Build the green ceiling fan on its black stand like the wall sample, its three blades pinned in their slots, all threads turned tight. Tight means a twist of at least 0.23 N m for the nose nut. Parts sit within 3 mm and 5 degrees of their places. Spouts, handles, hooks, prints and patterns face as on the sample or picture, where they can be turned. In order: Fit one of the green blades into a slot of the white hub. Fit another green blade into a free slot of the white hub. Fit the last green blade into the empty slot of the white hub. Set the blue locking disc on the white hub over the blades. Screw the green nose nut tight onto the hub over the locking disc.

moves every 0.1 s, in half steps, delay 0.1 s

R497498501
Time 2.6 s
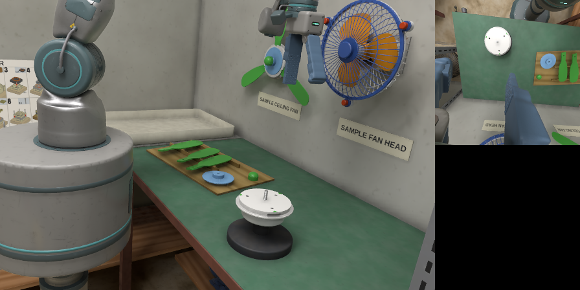C518 R546528466500600500466500594090e455433464

R495500509499498497500
R488502521498498493500
R480514544499494487500
R472530564498490482477
R464550581499488480500
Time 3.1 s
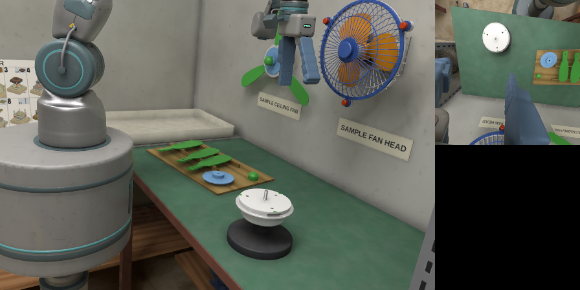C518 R543532474508600499462504593076e449431466

R461562594499486480500
R458568600503482479500
R458572599505480480500
R458572598507482481500
R458572598510482483500
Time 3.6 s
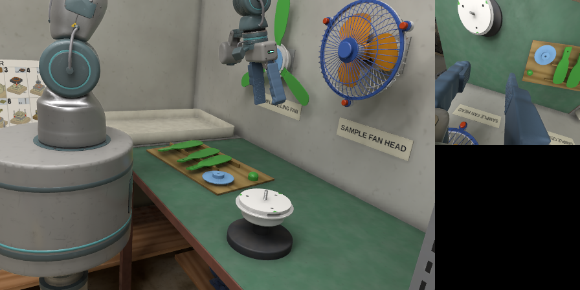C518 R533550500526597503450511586067e444430472

R459572599511480486500
R457574599515480488500
R458574598517482490500
R458576598517482491500
R455576600519482492500
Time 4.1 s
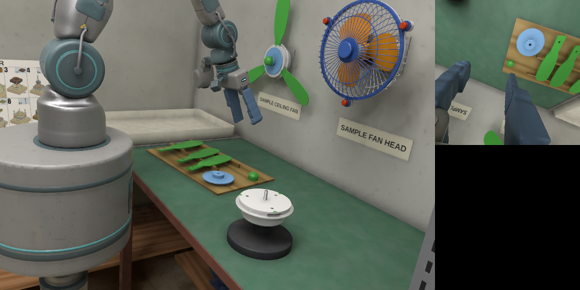C518 R523570525534592518438508578067e451434483

R455576601519484493500
R455574600521486492500
R453576602522486494500
R456570594523486497500
R461562583521488499500
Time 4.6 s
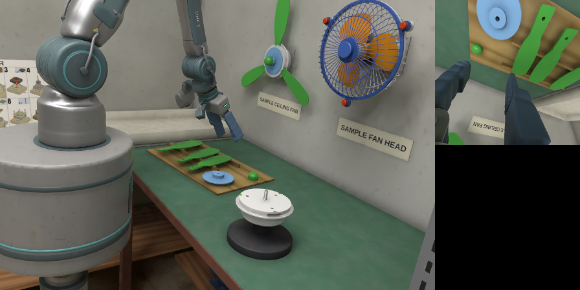C518 R512590551536585538428499570067e463446503

R470550567518490499500
R476540553516492499500
R483528538513494499500
R491518522
R495508510504498499500
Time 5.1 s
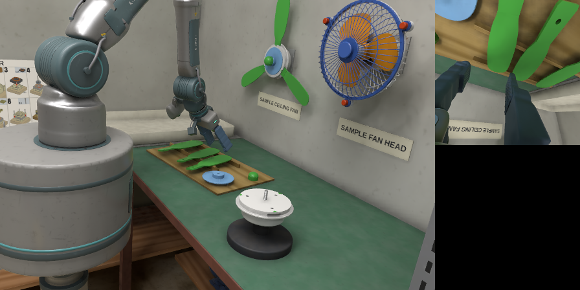C518 R506600564534580550424492565067e468456515

R497502503
hold
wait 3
R500496497
R499494496
R499494496
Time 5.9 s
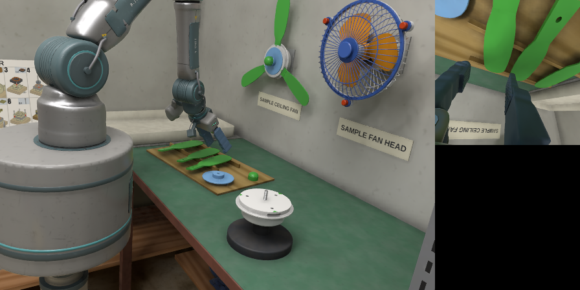C518 R506601565534579551424492564067e468456516

hold
hold
E503503
E520519
E550546
E585579
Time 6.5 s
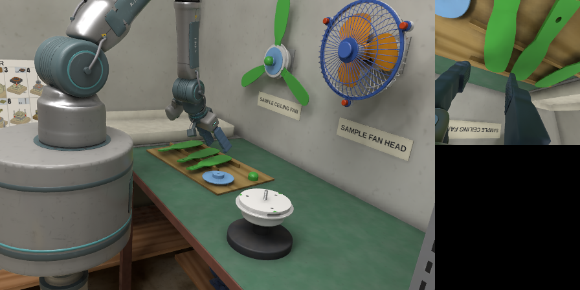C518 R506600565534579551424492564067e468456515

E613605
E628618
E625615
E605597
E570566
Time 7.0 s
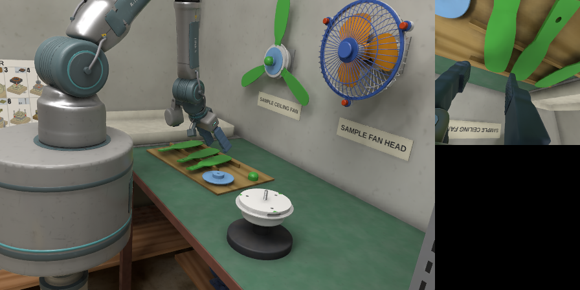C518 R506600565534579551424492564067e468456515

hold
hold
hold
hold
hold
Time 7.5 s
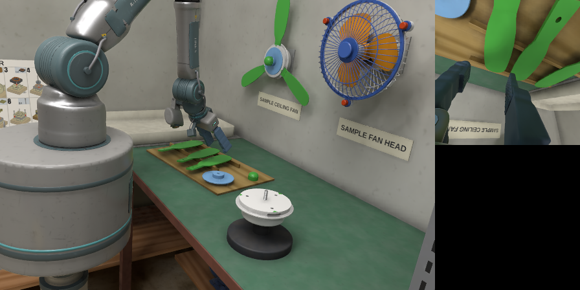C518 R506600565534579551424492564067e468456515

hold
R498512501501502502500
R498528501
R498542501501502502500
R497544500
R499538498
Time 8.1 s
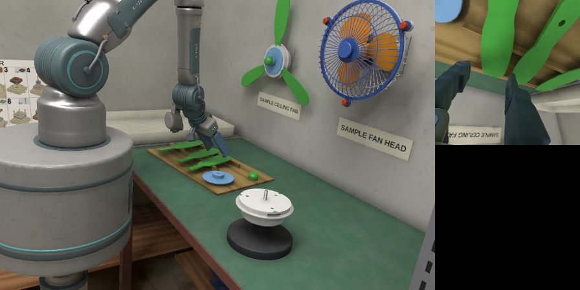C518 R506607565534579551425490565067e472463520

R499530498
R500518497
R499510496
hold
hold
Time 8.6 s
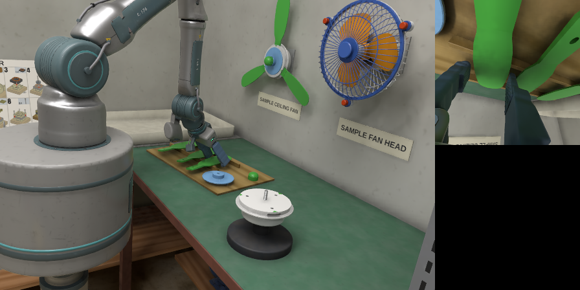C518 R506614565534579551425490565067e475468523

R499498498500500500481
hold
hold
hold
hold
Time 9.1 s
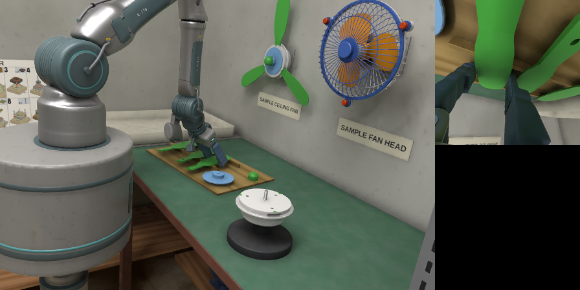C518 R506614565534579551425490565057e475468523

hold
R499480496
R499462493499498498500
R495442475492490494500
R493432457484480487500
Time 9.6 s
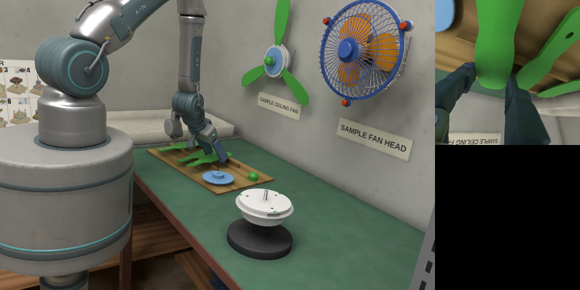C518 R506609564534579550424492564057e473464521

R488436436473470485500
R486450423464464484500
R487464415461462488500
R486474413460460491500
R488480412461458494500
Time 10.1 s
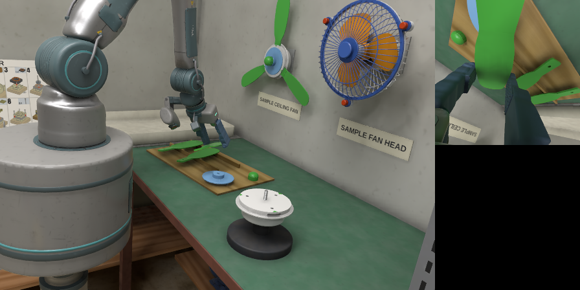C518 R502595544530588536407518533057e463446503

R488482411461458496500
R487484409461456498500
R484486409461456504500
R482488408463454509500
R485488405463454512500
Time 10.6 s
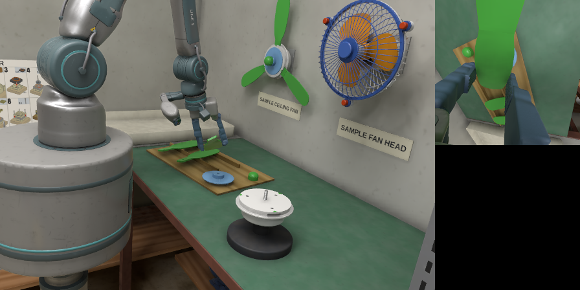C518 R499592524521596517403522492057e460440494

R486488403467454516500
R484488403471454521500
R482490404473454526500
R479492405477456531500
R478494403481456535500
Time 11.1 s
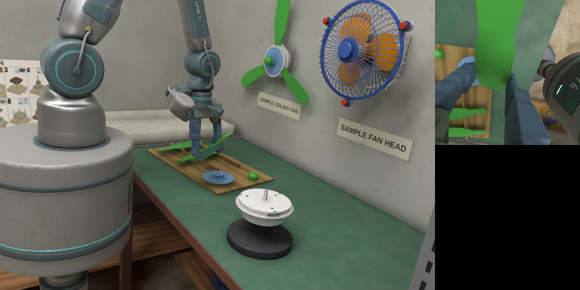C518 R494590497497600494416495446057e461438483

R479496403485458539500
R479496402491460544500
R478496404499464544500
R476496405506468546500
R476496408511472547500
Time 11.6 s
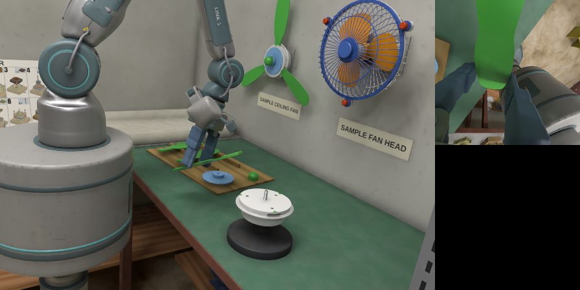C518 R488589472464592485447467422057e472442474

R481496418517476545500
R482496428519482538500
R484498442518488531500
R488498456515492523500
R492498473512494516500
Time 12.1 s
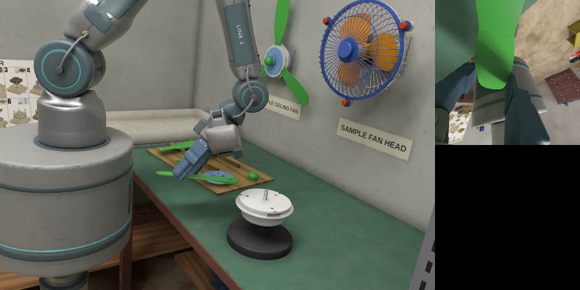C518 R484588454438578492471468410057e485450461

R495498485508496509500
hold
R496498499
hold
R498498500500500500500
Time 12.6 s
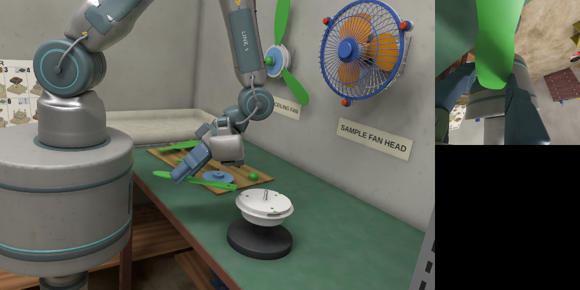C518 R484588452435576494474470408057e486452459

R498500500
R498504500
R498508500
R498508498
R496508499500502500500
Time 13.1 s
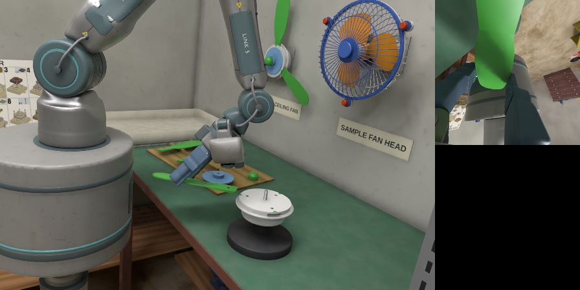C518 R484590452435576494474470408057e488453458

R496510499
R498510498
R502508498
R504504499
R506504499
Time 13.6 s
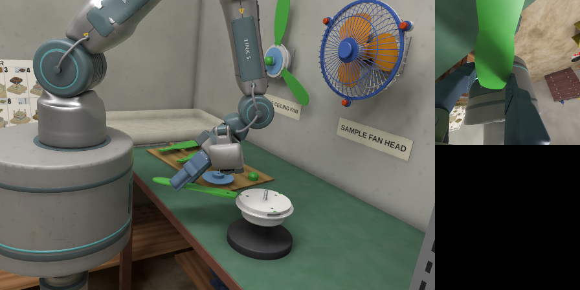C518 R484593451435576494473470408057e490455458

R506504499
R508502498
R508498498
R508498498
R507498496
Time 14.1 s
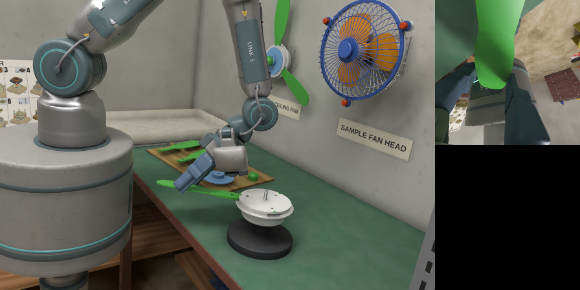C518 R487593450435576494473470408057e491456457

R509496496
R510496498
R510498498
R508498498
R510496498
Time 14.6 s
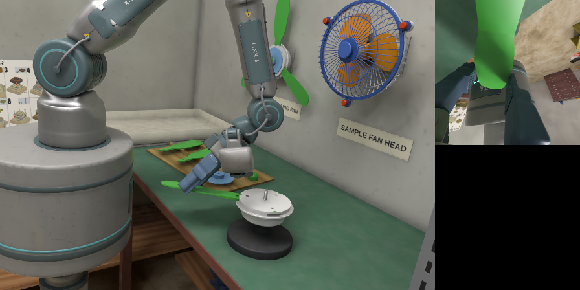C518 R490593449435576494473470408057e492457457

R510496498
R510498498
R508498498
R508498498
R509498496
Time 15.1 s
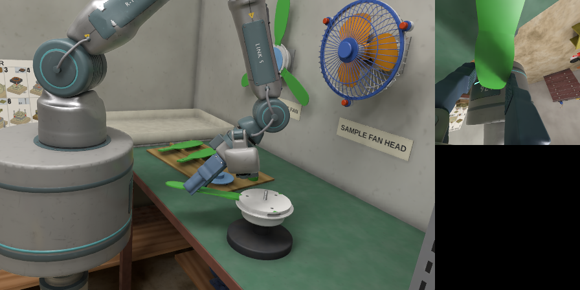C518 R493593449435576494473470408057e493458456

R509498496
R508498498
R508498498
hold
hold
